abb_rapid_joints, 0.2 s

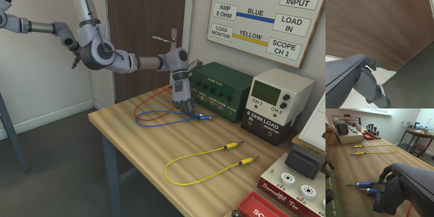R joints -12 29 89 -5 -92 158, 303 -581 26, 35 -27 -90, -81 -56 -14, 13, tips 15 27 108, 23 66 109, 5 44 74, -11 40 66, -27 37 60. L joints -43 5 120 157 49 -166, 196 245 -25, -12 32 -94, -99 -11 9, 96, tips 15 12 123, 26 -105 124, 5 -106 125, -16 -106 122, -40 -102 103. Torso joints 597. Base. Camera -325 -1094 542, 56 63 -54, 76 -65 3
T_ROB_R: MoveAbsJ [-11.5,28.7,88.9,-5.1,-91.8,158.0], vmax, fine, tool0;
T_ROB_R: g_MoveTo 12.9;
T_ROB_R: Set_thumb [15.4,26.9,108.2];
T_ROB_R: Set_index [22.6,65.9,109.4];
T_ROB_R: Set_middle [5.0,43.8,74.1];
T_ROB_R: Set_ring [-11.3,39.7,66.5];
T_ROB_R: Set_little [-27.0,37.2,59.5];
T_ROB_L: MoveAbsJ [-43.1,4.8,120.2,156.8,49.0,-165.9], vmax, fine, tool0;
T_ROB_L: g_MoveTo 96.0;
T_ROB_L: Set_thumb [15.0,12.0,123.1];
T_ROB_L: Set_index [25.9,-105.4,124.4];
T_ROB_L: Set_middle [5.0,-106.2,125.3];
T_ROB_L: Set_ring [-16.1,-106.3,121.7];
T_ROB_L: Set_little [-39.7,-102.0,103.2];
Set_torso [597.5];
Set_base [0.0,0.0,0.0];

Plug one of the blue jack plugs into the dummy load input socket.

T_ROB_R: MoveAbsJ [-9.3,26.8,83.0,-7.1,-87.9,158.0], vmax, fine, tool0;
T_ROB_R: g_MoveTo 8.1;
T_ROB_R: Set_thumb [15.4,30.9,108.2];
T_ROB_R: Set_index [21.6,60.9,109.4];
T_ROB_R: Set_middle [5.0,43.7,73.7];
T_ROB_R: Set_ring [-11.6,39.9,65.8];
T_ROB_R: Set_little [-27.5,37.1,59.6];
T_ROB_L: MoveAbsJ [-43.0,4.8,120.1,156.9,49.1,-166.0], vmax, fine, tool0;
